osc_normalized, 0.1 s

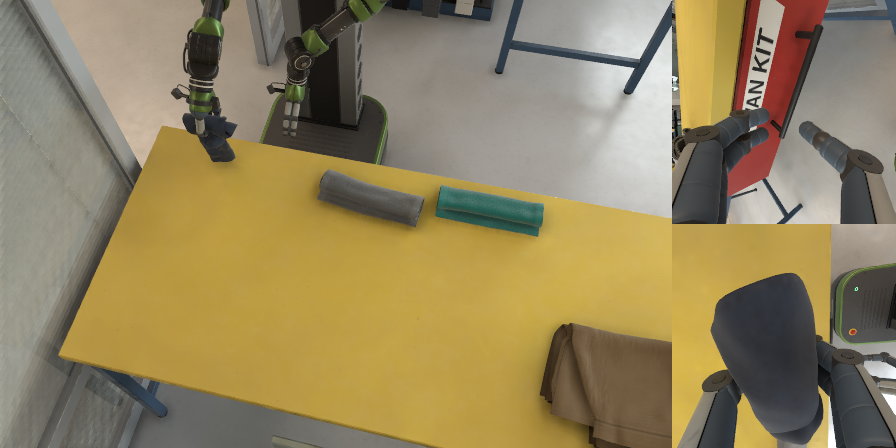R 520 -146 937, 8 -1 -100, -100 4 -8, 2, tips 0 -9 144, 12 10 146, -12 11 146. L 349 13 755, 76 1 -64, -63 -19 -75, 30, tips 0 24 146, 12 -23 146, -12 -23 147. Base. Camera 1441 471 2328, -45 -14 -88, -23 97 -3

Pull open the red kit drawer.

[-0.001, -0.005, -0.002, 0.000, 0.000, 0.000, 1.00, 0.000, 0.000, 0.000, 0.000, 0.000, 0.000, 0.000, 0.000, 0.000, 0.013, -0.015, -0.024, 0.029, -0.013, -0.026, 0.52, 0.000, 0.000, 0.000, 0.000, 0.000, 0.000, 0.000, 0.000, 0.000, 0.000, 0.000, 0.000]
